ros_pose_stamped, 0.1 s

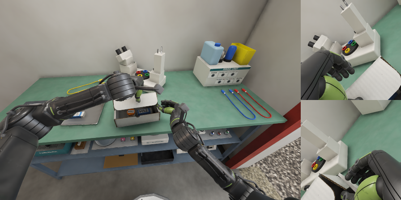R 499 -103 119, 74 63 -22, 61 -78 -15, 21, tips 15 27 124, 21 62 125, 4 64 125, -13 66 121, -28 64 109. L 517 -1 177, 30 -5 -95, -94 18 -30, 48, tips 15 -15 124, 21 -78 125, 4 -78 125, -12 -78 122, -27 -81 109. Base. Camera 104 -8 515, 73 -8 -67, -10 -99 0
right_pose: {position: {x: 0.4987, y: -0.1031, z: 0.1193}, orientation: {x: -0.752, y: -0.214, z: -0.568, w: 0.258}}
right_gripper: {position: 0.0209}
right_thumb: {thumb_x: 0.0148, thumb_y: 0.0271, thumb_z: 0.1239}
right_index: {index_x: 0.0210, index_y: 0.0621, index_z: 0.1246}
right_middle: {middle_x: 0.0043, middle_y: 0.0639, middle_z: 0.1251}
right_ring: {ring_x: -0.0126, ring_y: 0.0663, ring_z: 0.1210}
right_little: {little_x: -0.0275, little_y: 0.0636, little_z: 0.1094}
left_pose: {position: {x: 0.5165, y: -0.0009, z: 0.1770}, orientation: {x: -0.629, y: 0.762, z: -0.117, w: 0.098}}
left_gripper: {position: 0.0477}
left_thumb: {thumb_x: 0.0152, thumb_y: -0.0153, thumb_z: 0.1242}
left_index: {index_x: 0.0211, index_y: -0.0778, index_z: 0.1252}
left_middle: {middle_x: 0.0042, middle_y: -0.0781, middle_z: 0.1253}
left_ring: {ring_x: -0.0123, ring_y: -0.0785, ring_z: 0.1218}
left_little: {little_x: -0.0275, little_y: -0.0805, little_z: 0.1091}
base: {forward: 0.0000, left: 0.0000, turn_left: 0.000}

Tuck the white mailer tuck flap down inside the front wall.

right_pose: {position: {x: 0.4920, y: -0.1203, z: 0.1215}, orientation: {x: -0.708, y: -0.317, z: -0.571, w: 0.267}}
right_gripper: {position: 0.0253}
right_thumb: {thumb_x: 0.0148, thumb_y: 0.0262, thumb_z: 0.1239}
right_index: {index_x: 0.0210, index_y: 0.0660, index_z: 0.1247}
right_middle: {middle_x: 0.0043, middle_y: 0.0670, middle_z: 0.1251}
right_ring: {ring_x: -0.0125, ring_y: 0.0665, ring_z: 0.1217}
right_little: {little_x: -0.0275, little_y: 0.0696, little_z: 0.1094}
left_pose: {position: {x: 0.5169, y: -0.0017, z: 0.1765}, orientation: {x: -0.629, y: 0.762, z: -0.117, w: 0.099}}
left_gripper: {position: 0.0487}
left_thumb: {thumb_x: 0.0146, thumb_y: -0.0150, thumb_z: 0.1244}
left_index: {index_x: 0.0211, index_y: -0.0780, index_z: 0.1252}
left_middle: {middle_x: 0.0042, middle_y: -0.0774, middle_z: 0.1253}
left_ring: {ring_x: -0.0123, ring_y: -0.0779, ring_z: 0.1218}
left_little: {little_x: -0.0275, little_y: -0.0807, little_z: 0.1091}
